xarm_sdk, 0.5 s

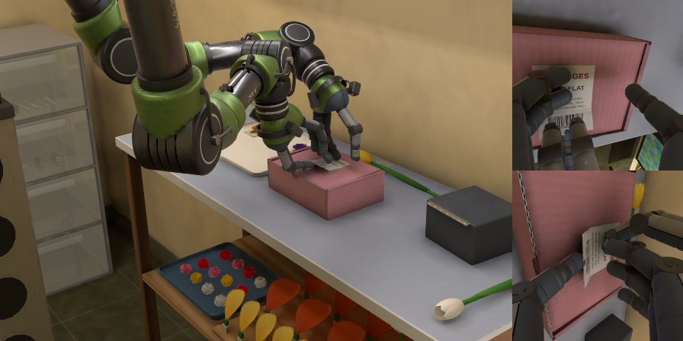R 531 13 91, 70 6 -71, 71 9 70, 20, tips 0 -21 145, 12 16 147, -12 16 146. L 580 -17 89, 3 -33 -94, -2 -94 33, 52, tips 0 36 145, 12 -34 146, -12 -32 145. Base. Camera -326 -1044 651, 52 76 -40, 81 -58 -4
right.set_servo_cartesian([531.1, 13.2, 91.1, 135.3, 1.4, 95.9])
right.set_gripper_position(134)
right.move_thumb(0.0, -21.0, 145.5)
right.move_index(11.5, 16.2, 146.8)
right.move_middle(-11.5, 15.7, 146.4)
left.set_servo_cartesian([579.8, -16.8, 89.5, 160.8, -1.8, -0.4])
left.set_gripper_position(353)
left.move_thumb(0.0, 36.4, 145.5)
left.move_index(11.5, -33.7, 146.0)
left.move_middle(-11.5, -32.5, 145.4)
base.move(0.0, 0.0, 0.0)

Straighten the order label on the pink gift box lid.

right.set_servo_cartesian([531.8, 12.9, 91.5, 135.4, 1.4, 95.9])
right.set_gripper_position(164)
right.move_thumb(0.0, -23.2, 145.0)
right.move_index(11.5, 17.9, 146.9)
right.move_middle(-11.5, 17.7, 146.5)
left.set_servo_cartesian([578.4, -18.4, 80.5, 159.9, -1.8, -0.4])
left.set_gripper_position(405)
left.move_thumb(0.0, 36.7, 145.5)
left.move_index(11.5, -39.4, 147.8)
left.move_middle(-11.5, -42.1, 148.6)
base.move(0.1, 0.0, 0.0)
